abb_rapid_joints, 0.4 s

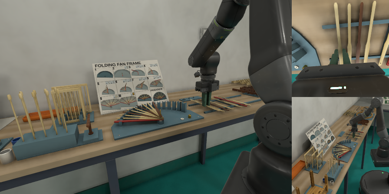R joints 32 27 102 0 51 -8, 367 -265 23, 0 0 -100, -40 -91 0, 13. Torso joints 334. Base. Camera 97 425 266, 70 -67 -27, -70 -71 -6
MoveAbsJ [31.5,27.0,102.0,0.1,51.0,-7.7], vmax, fine, tool0;
g_MoveTo 13.2;
Set_torso [334.0];
Set_base [0.0,0.0,0.0];

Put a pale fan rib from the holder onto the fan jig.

MoveAbsJ [22.9,20.4,99.8,-0.1,59.6,6.2], vmax, fine, tool0;
g_MoveTo 9.2;
